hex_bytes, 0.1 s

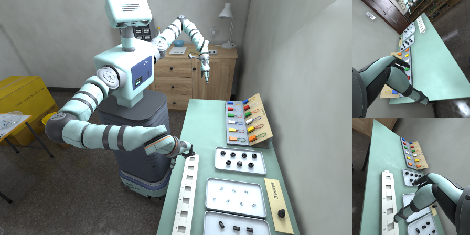R -7 525 417, 0 100 0, 82 0 57, 61, tips 13 -11 103, 13 88 104, 6 37 63. L 146 514 1028, 0 100 -1, -23 1 97, 61, tips 13 11 103, 13 -89 104, 6 -36 63. Base. Camera 688, -4 62 79, 100 6 0

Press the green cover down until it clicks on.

8008008008008008003F980080080080080080080080080082684A8028047FD7EA3F5800800800800800800800800800800800800
